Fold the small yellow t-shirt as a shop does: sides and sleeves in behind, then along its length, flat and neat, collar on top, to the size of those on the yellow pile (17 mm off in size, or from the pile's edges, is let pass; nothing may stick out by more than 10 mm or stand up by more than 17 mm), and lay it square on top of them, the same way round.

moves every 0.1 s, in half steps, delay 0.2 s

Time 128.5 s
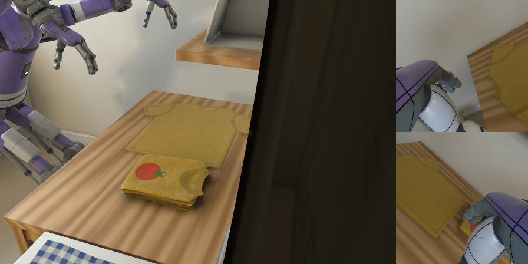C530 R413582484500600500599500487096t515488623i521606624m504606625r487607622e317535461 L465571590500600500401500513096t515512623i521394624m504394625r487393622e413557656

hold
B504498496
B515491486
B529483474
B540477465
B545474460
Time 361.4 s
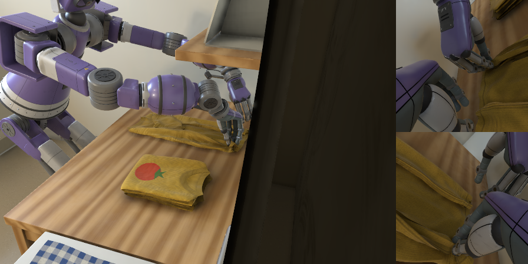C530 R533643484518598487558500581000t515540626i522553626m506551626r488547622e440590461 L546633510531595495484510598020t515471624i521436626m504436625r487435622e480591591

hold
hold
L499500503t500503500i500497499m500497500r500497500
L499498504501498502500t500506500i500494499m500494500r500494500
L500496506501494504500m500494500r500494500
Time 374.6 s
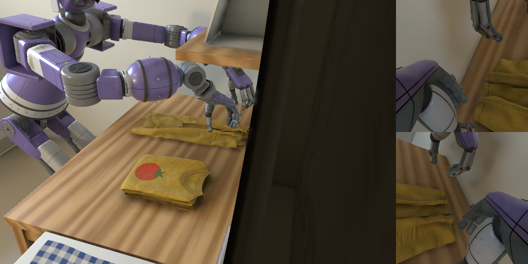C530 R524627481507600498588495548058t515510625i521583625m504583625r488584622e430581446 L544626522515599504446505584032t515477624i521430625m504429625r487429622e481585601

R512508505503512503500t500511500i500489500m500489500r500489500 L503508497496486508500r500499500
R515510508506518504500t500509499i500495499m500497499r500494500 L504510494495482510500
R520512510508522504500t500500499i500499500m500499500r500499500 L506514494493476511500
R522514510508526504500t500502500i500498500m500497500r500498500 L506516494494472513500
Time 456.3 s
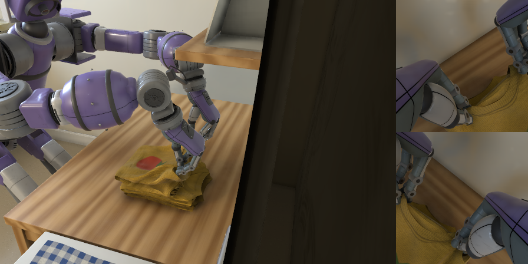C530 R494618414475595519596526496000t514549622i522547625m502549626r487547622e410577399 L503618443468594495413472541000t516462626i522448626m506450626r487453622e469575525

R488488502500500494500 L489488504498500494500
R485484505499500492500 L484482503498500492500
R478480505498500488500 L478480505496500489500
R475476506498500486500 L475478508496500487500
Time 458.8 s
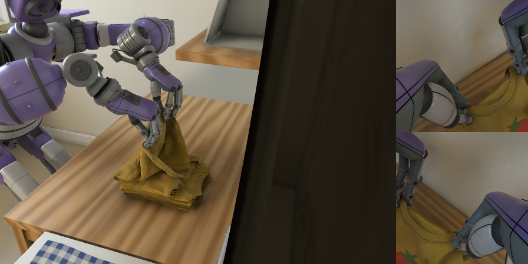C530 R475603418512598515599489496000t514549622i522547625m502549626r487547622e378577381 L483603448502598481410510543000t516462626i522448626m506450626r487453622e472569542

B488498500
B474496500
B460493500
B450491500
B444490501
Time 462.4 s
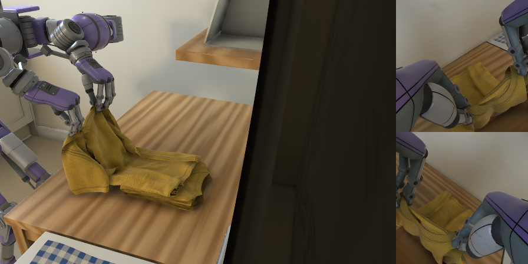C530 R426604430514598515599487496000t514549622i522547625m502549626r487547622e329578392 L434604459505598480410513543000t516462626i523448626m506450626r487453622e423569554

R484522503501500489500 L483522505494500489500
R482524504500500487500 L480522504494500489500
R482526504500498485500 L478526505494500489500
R482528504500498485500 L480526504494498487500
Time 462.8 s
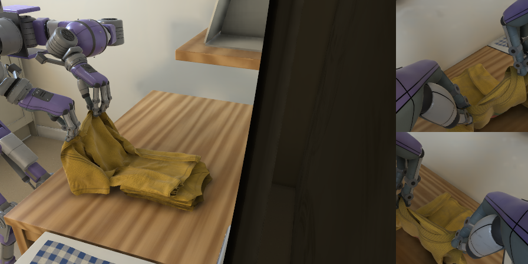C530 R423608430522596515598478496000t514549622i522547625m502549626r487547622e322581391 L430608460512596477412521542000t516462626i523448626m506450626r487453622e423573555

R482528504500500487500 L482528504494498487500
R484526503498500488500 L482528504496500487500e499516496
R486526502498500488500 L485526505496500489500e499512498
R486526502501500489500 L487524504494500489500
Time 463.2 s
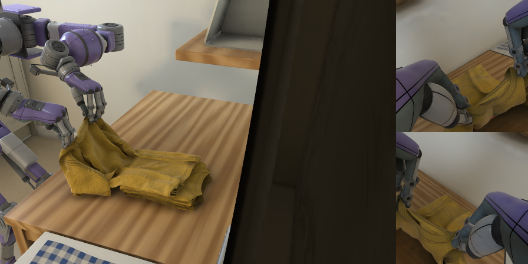C530 R419614431532594515595468497000t514549622i522547625m502549626r487547622e314584390 L427614461521594473414531540000t516462626i523448626m506450626r487453622e423577555

R486526502501500489500 L486524502494500489500
R488524502498500488500 L486524502495500491500
R488526502498500488500 L487526504495498491500
R489526504501498489500 L489526504494498489500
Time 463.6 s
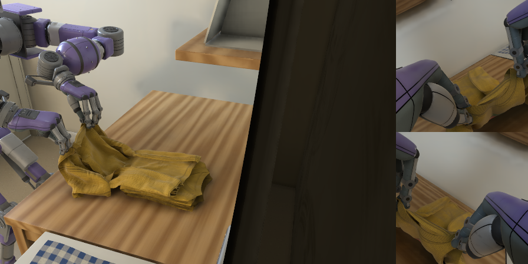C530 R417619431540591514592460497000t514549622i522547625m502549626r487547622e308586390 L424619461529591469417539539000t516461626i523448626m506450626r487453622e423582554

R488526502501498489500 L489528504496500489500
R490526501500500487500 L489526504496500489500e498516492
R490526503500500487500 L489526504494500489500e497516490
R490526503499500490500 L490526501495500491500
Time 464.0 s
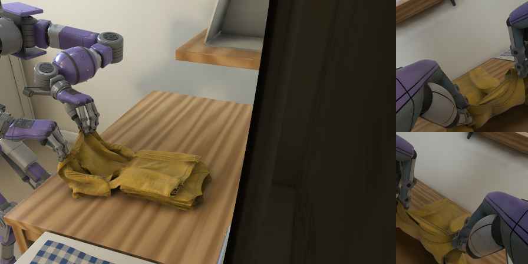C530 R415625432548587515588452497000t514549622i522547625m502549626r487547622e304589391 L422625462536587466420548537000t516461626i523448626m506450626r487453622e422586553

R490526501499500490500 L490526503495500491500
R492524501499500490500 L492526502495500491500
R492526501499500492500 L492526502498500492500
R494526502499500492500 L492524502498498492500
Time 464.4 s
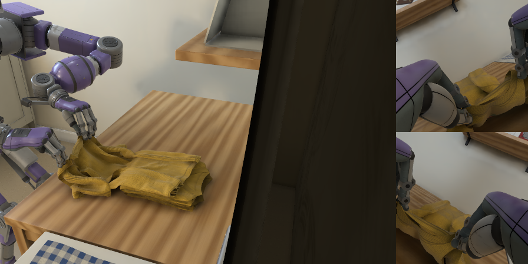C530 R413630432555583514584445498000t514549622i522547625m502549626r487547622e300594392 L420630462542583463424555535000t516461626i523448626m506450626r487453622e421592551

R494528502499500492500 L494524500496500493500
R494528502501500491500e490520507 L494528500496500493500e495516491
R494526500499500492500 L494528502498500492500
R494526502499500492500 L494526502498500492500
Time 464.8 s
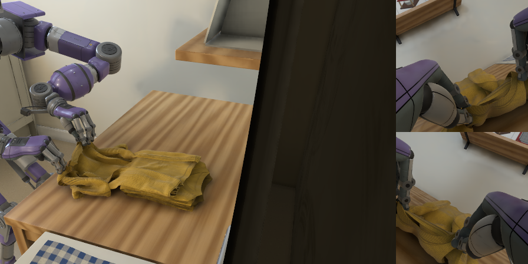C530 R412636433560579514580440497000t514549622i522547625m502549626r487547622e298598393 L418636463547579461427560533000t516461626i523448626m506450626r487453622e420596550

R494526502499500492500 L494526502498500492500
R496524499500500494500 L496524501496500493500
R496520501500500494500 L496520501496500495500
R498514501 L498514501
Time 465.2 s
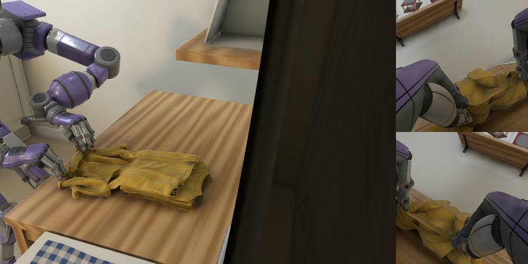C530 R411641433564576514577436498000t514549622i522547625m502549627r487547622e295604396 L417641463551576459430564532000t516461626i523448626m506450626r487453622e419600549

R498510501499500498500 L498510501499500498500
hold
hold
hold
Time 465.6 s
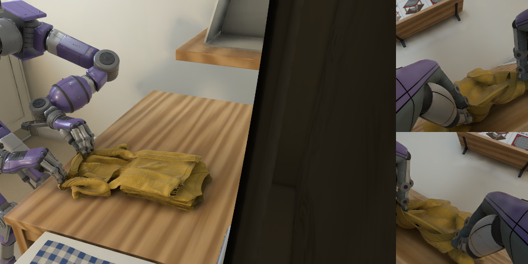C530 R410643433565574514575434498000t514549622i522547625m502549627r487547622e294607398 L417643463553574458431566531000t516461626i523448626m506450626r487453622e418602548

hold
hold
R502500499
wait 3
R500498500t506526485i497483491m503489493r500502500 L500498500t504462480i496524488m499510494r500498500
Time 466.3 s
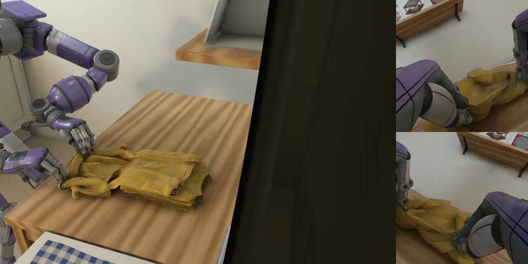C530 R410643433565574514575434498000t514549622i522547625m502549627r487547622e294607397 L417643463553574459431566531000t516461626i523448626m506450626r487453622e418602548

Rt503509494i498496497m502499496r500508500 Lt501479491i498507497m499501497r500492500
R500496500t502488501i500511501m501511499r499514500 L500496500t499501498i499495499m498490500r500488501
Rt502480503i501515501m501513500r500512500 L500496500t499510499i499492499m498488500r500486500
R500498500t501476504i500513501m501514500r501508499 Lt499512499i499488498m498488500r500489500
R500498500t501483503i499508500m502509500r501506500 L500498500t500512500m499493500
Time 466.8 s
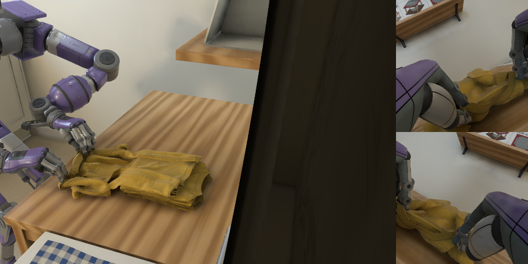C530 R410643433565574514575434498000t514543622i522555625m503558625r487558622e294606397 L417643463553574459431566531004t515462624i521443626m505442625r487442622e418602548

R497498499t500495501m501503500 L498498501t500504500i500496500m500498500
R497498499t500501500 L498498501
R496498501m500498500 L496498501t500498500e501494496
L496498501i500501500
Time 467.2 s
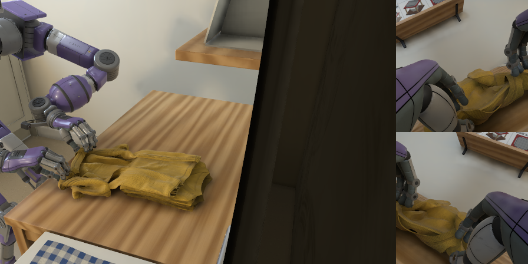C530 R410642433565574514575434498022t515528625i521563625m504565625r488564622e294606397 L417642463553574459431566531022t515472624i521435625m504436625r487436622e418602548

R494500502 L492498501
R489500504 L488500502
R483498505 L484500503
R481498506 L480500504501500502500
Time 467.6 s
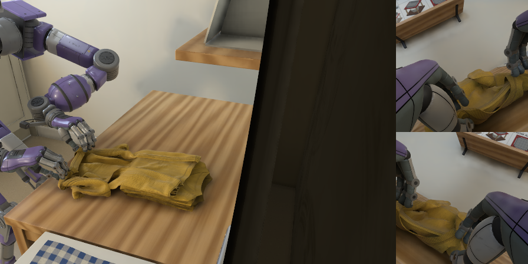C530 R409642433565574514575434498019t515530624i521563625m504564625r488564622e292605397 L415642463553574458431566531020t515470624i521436625m504436625r487436622e418602548

R478498505501500502500 L478498505
R478498505 L477498505
R480498504 L480500504501500502500e499502490
R482498504499500503500 L483500505
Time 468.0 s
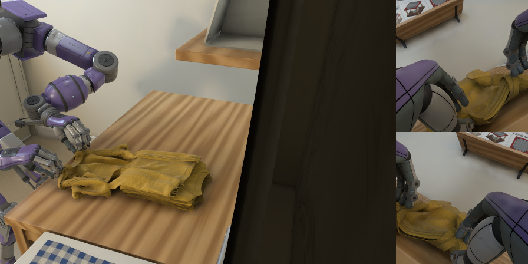C530 R404642434565575514576435498019t515530624i521563625m504564625r488564622e289603397 L411642464552575459431565531020t515470624i521436625m504436625r487436622e417603546

R486492502499500504500 L487492504503500503500
R489486499500500506500 L489484504504500505500
R489476499499500509500 L491476505505498509500
R489472499497502511500 L494472506507498510500
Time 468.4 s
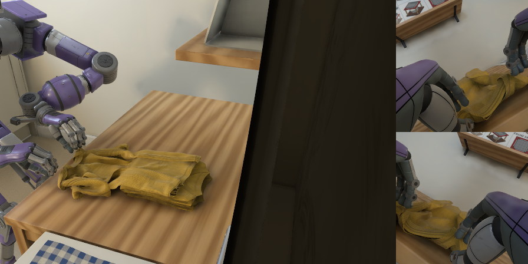C530 R401640435563577514578437498019t515530624i521563625m504564625r488564622e288598396 L407640465550577460429563532020t515470624i521436625m504436625r487436622e417603545

R493482498499502509500 L497480503
hold
L500500500
hold
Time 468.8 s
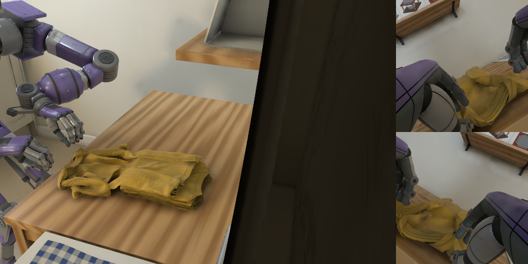C530 R399636434558580513581442498019t515530624i521563625m504564625r488564622e288592394 L406636466546580463426558534020t515470624i521436625m504436625r487436622e418601546

R502498499t500497500i500503500m500503500r500503500 L500500500t500504500i500497500m500496500r500496500
R501494497501500502500t500492500i500508500m500508500r500508500 L501494502501500504500t500508500i500492500m500492500r500492500
R503490495500500506500i500508500 L504486505504498507500i500493500
R506482492498502513500 L506476511507498510500e509476510
R508474487497504518500 L507468515509498514500e511470515
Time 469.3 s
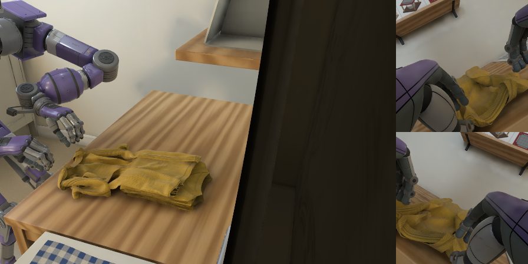C530 R399636434557581513582443498029t515525625i521568625m504569625r488569622e288591393 L406636467545582464425557534029t515475624i521431625m504431625r487431622e418601546

R508470485498504521500 L510462518512498517500e513468521
R509468482499504523500 L511462520512498519500e512468524
R509468482497504524500 L511462520512498519500
R508470485497504524500 L511466520512500519500
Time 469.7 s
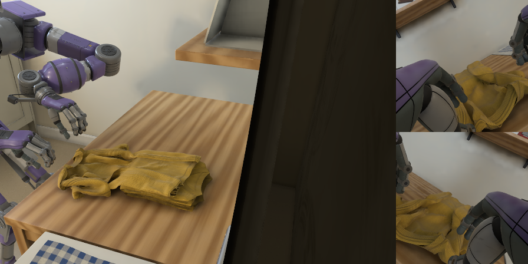C530 R401630431546588510589454496035t515522624i521572625m504572625r488572622e292587392 L408629470536588471419545537035t515478624i521428625m504428625r487428622e421594550

R508474485498504521500 L513470521512500517500
R510476484498504520500 L516472522512498517500
R510476480498506521500 L521472525514498517500
R510474478498506521500 L523474526514498517500
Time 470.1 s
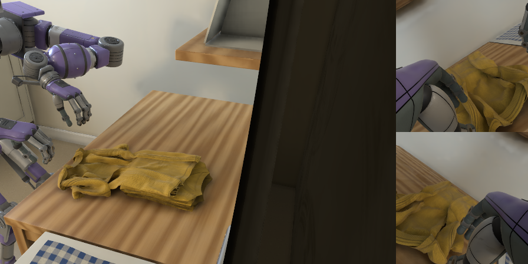C530 R402624427531595507595470494035t515522624i521572625m504572625r488572622e297586391 L410622475523595479413530539035t515478624i521428625m504428625r487428622e422588556

R512472477497506522500 L528474529514498517500
R511474475497506522500 L533474529514498519500e501468537
R511476475497506522500 L533474529512498519500
R511476475498506521500 L533474529512498517500
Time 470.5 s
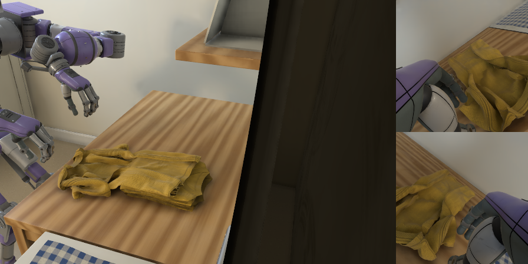C530 R404619422515599504598486490035t515522624i521572625m504572625r488572622e306587390 L415616482511599489410514540035t515478624i521428625m504428625r487428622e423582564

R512476477498504520500 L532478528511500515500
R510480480497504518500 L531482524511500513500
R507484483499504515500e534488502 L526484521510498511500
R506486486498504513500 L522486516509498510500
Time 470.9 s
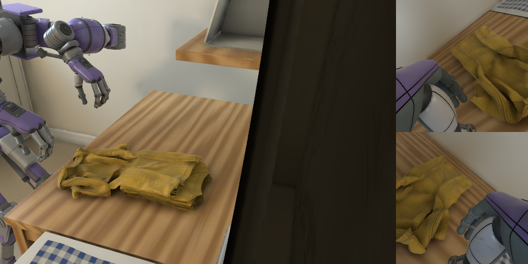C530 R405614417500600502599501487035t515522624i521572625m504572625r488572622e316586390 L421611488498600498408499540035t515478624i521428625m504428625r487428622e422578570

R505488488499502509500 L516490512506500506500
R504494494499500504500 L509494508504500505500
R501498497 L506498504
hold
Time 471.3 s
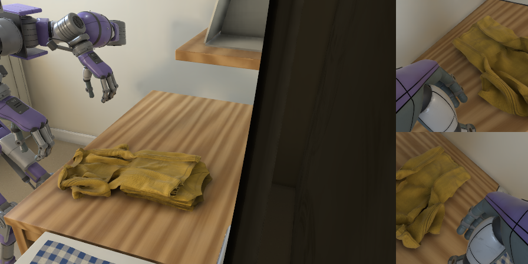C530 R406611414491600502598509485035t515522624i521572625m504572625r488572622e321585391 L425608492491600504409490539035t515478624i521428625m504428625r487428622e422576572

hold
hold
R502502499500498500500 L499502498500502500500
R504504499500496500500 L502504499499506498500
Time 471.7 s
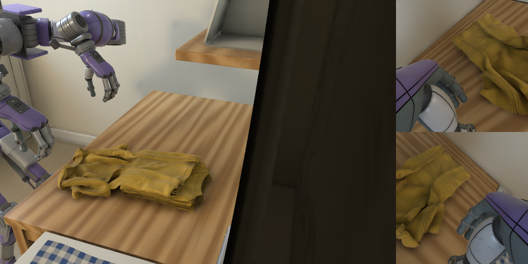C530 R406611414491600501598509485035t515522624i521572625m504572625r488572622e321584391 L426608492491599504409490539035t515478624i521428625m504428625r487428622e422576572

R506506498499490498500 L506508500499510496500
R506510498500486494500 L508512499499514496500
R507514496500482494500 L510516499496518495500
R509516495500478494500 L514518498496522493500
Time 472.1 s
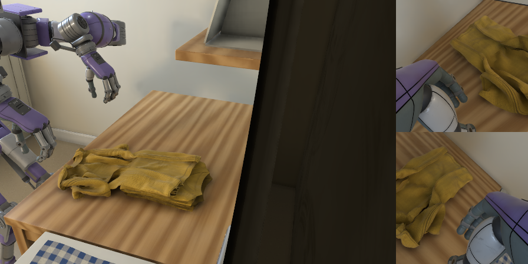C530 R407612414493600501599507492035t515522624i521572625m504572625r488572622e320585391 L427610492493600504411492546035t515478624i521428625m504428625r487428622e421578574

R513518494499474492500 L516520499496526493500
R515522493501470489500 L516522499494530494500e488512535
R515524493501468489500 L518526498493532492500e487514538
R515524493503466489500 L521526500491534492500e484516537
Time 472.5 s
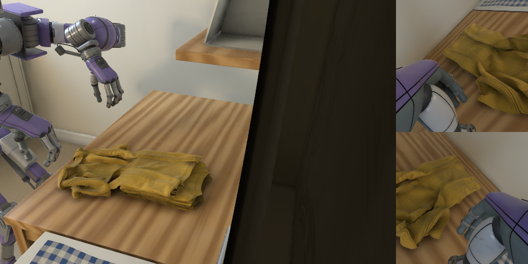C530 R410616412498600500599502511035t515522624i521572625m504572625r488572622e318587391 L430614491498600501422498562035t515478624i521428625m504428625r487428622e419581580

R517524493503466489500 L521528500491534492500
R518524490503466489500 L523528499489534493500
R516526491503464491500 L523530499490534495500
R516526491505464490500 L523528499490536495500
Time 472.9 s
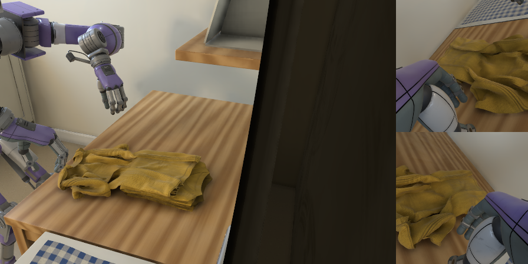C530 R414621411506600502593493536035t515522624i521572625m504572625r488572622e318590391 L435620491504600495440506580035t515478624i521428625m504428625r487428622e416585588

R517526493505466490500 L521528500490536495500
R517524493505466490500 L521528500490534495500
R517522493506468492500 L521526500491532497500
R514522491506470494500 L521524500491530497500
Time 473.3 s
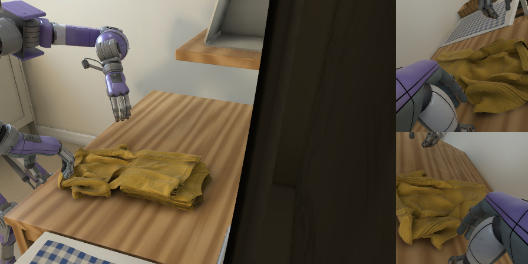C530 R418627409512599509580485558035t515522624i521572625m504572625r488572622e322595393 L440626490505599486464515592035t515478624i521428625m504428625r487428622e413588592

R513520494504472494500 L519522500491526497500
R513518494504474494500 L516518499491524499500
R511514494504480494500 L513516500493520498500
R509512495503484497500 L510514499495518497500e502506493
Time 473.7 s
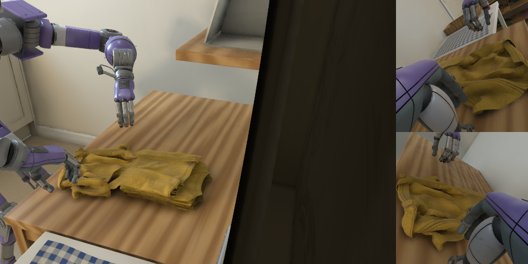C530 R421631408514598517564478573035t515522624i521572625m504572625r488572622e331599396 L444631490503598479484522596035t515478624i521428625m504428625r487428622e413591592

R505508496501488497500 L506510498497512499500
R504506499502494499500 L506504498498506501500
R501502497500498500500 L503502501498504501500
hold
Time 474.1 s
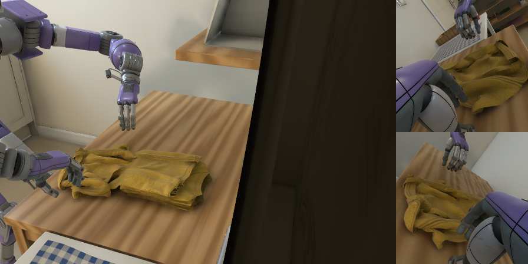C530 R422633408515597520557475578035t515522624i521572625m504572625r488572622e335599398 L445633490502597476493524597035t515478624i521428625m504428625r487428622e413592591

R500500500
L500500500
hold
R501502502499496503500 L497502497504500501500
R501506504493490504500 L494506494508502499500
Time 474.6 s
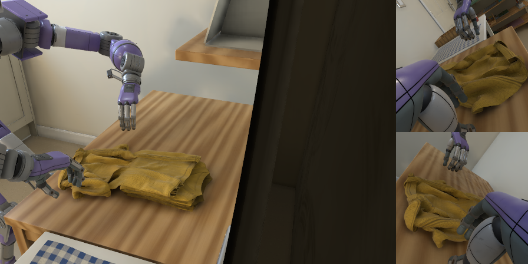C530 R422633407514597520557475578035t515522624i521572625m504572625r488572622e335599398 L446633490501597475494525597035t515478624i521428625m504428625r487428622e413593591

R502510506487484506500 L488510489513504500500
R502512508486480509500 L484514484517504501500
R503516510482478510500 L481516481521504502500
R503518510480478511500 L483516480521504502500
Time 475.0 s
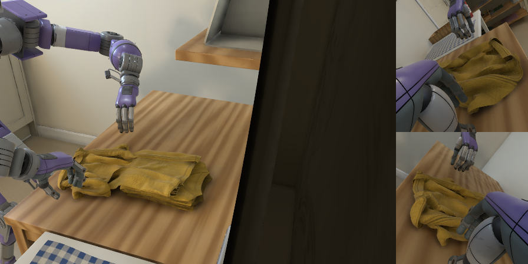C530 R423635408508599514549484586035t515522624i521572625m504572625r488572622e341598400 L443636488501599484496516599035t515478624i521428625m504428625r487428622e415592587

R504518511482484510500 L486518481519504500500
R504518513485488507500 L488518483516502499500
R504520513489494506500e509494503 L491520486515500500500
R504520513490498503500e504498501 L496518487511500501500
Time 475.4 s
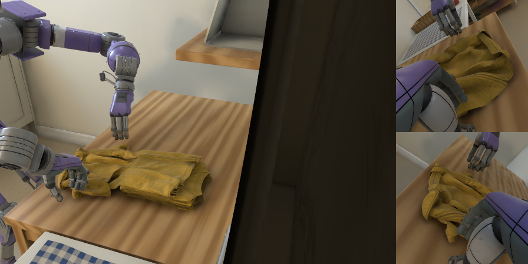C530 R423639410500600501538499593035t515522624i521572625m504572625r488572622e347596403 L440640484500600499498501600035t515478624i521428625m504428625r487428622e418591579

R504518513490500503500 L496520487508500499500
R504520513492500502500 L496520489508500499500
R504518511494500502500 L498520492506500500500
R503516510496500501500 L498516494
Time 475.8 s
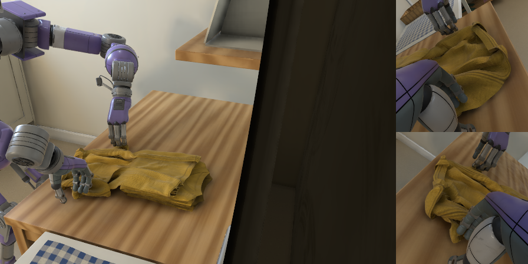C530 R424644413498600494537506593035t515522624i521572625m504572625r488572622e348597404 L439644482500600506498494600035t515478624i521428625m504428625r487428622e420592574

R502514506 L499512498502500499500
R501510502 L500510500
R500508500 L500508500
R501506502 L500508500
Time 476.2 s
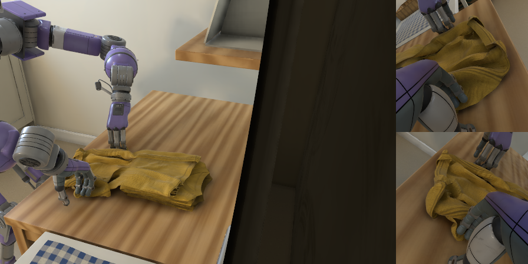C530 R424646414497600493537508593035t515522624i521572625m504572625r488572622e348598404 L439646481500600508498492600035t515478624i521428625m504428625r487428622e420592572

hold
R500504500 Lm500499501r500499500
R499504498 L499504504
R499504496 L500504506
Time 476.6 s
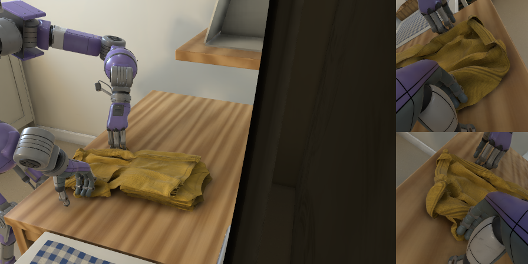C530 R424647414498600493537508593035t515522624i521571625m504571625r488572622e348598404 L439647481500600508498492600034t515478624i521429625m504429624r487428622e420593572

R498504492 L501506510
R496504489i500501501m500501500 L500506515m500499501e499494511
R493504485 L502506518
R493504483 L500506521
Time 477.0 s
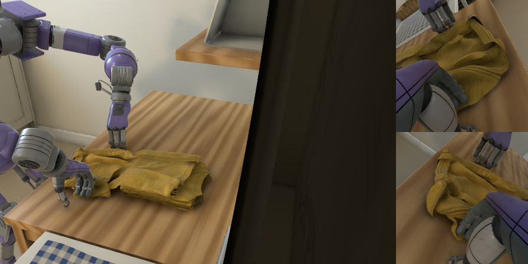C530 R424647413498600493537507593036t515522624i521572625m504572625r488572622e348598404 L439647483500600508498492600035t515478624i521429625m504428625r487427622e419592574

R492506482 L501506523m500499501
R493506479 L502506525
R493506479 L500506525
R491506478i501498500 L500506525
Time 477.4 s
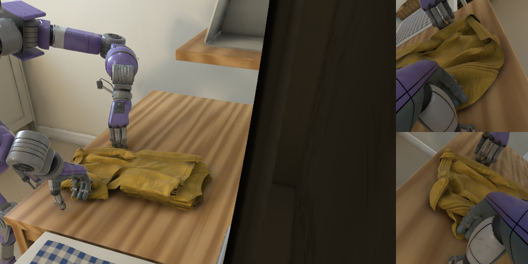C530 R423647410498600493536507593037t515522624i521573626m504572625r488572622e347597404 L439647487501600508498492600035t515478624i521428625m504428625r487427622e418592578

R491506478 L500506525
R491506478i500497499m499500500 L502506527m500500501
R493506479 L502506525
R494504481 L501506523
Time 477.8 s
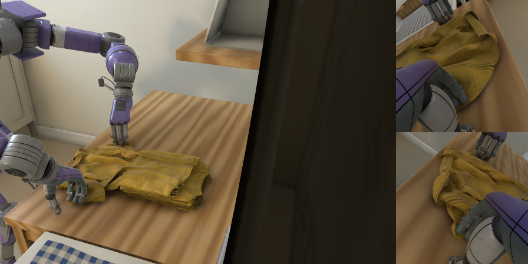C530 R421647406498600493537507593036t515522624i522572626m504572625r488572622e346597403 L439647492501600507498493600035t515478624i521428625m504427625r487427622e417591582

R495504485m500499501 L500506519m501500501
R496504487 L501506516
R497504490 L500506513
R498502492 L499506509m500501501
